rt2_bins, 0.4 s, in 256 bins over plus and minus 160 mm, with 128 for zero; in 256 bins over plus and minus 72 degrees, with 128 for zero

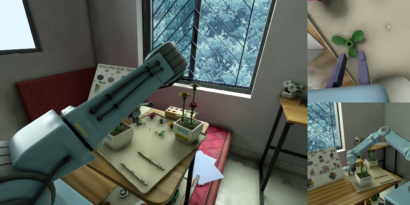R 603 173 807, 16 -7 -98, -38 -92 1, 26. Camera 42 -266 1232, 79 47 -40, 52 -86 0

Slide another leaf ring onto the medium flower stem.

0 128 129 123 128 128 128 163
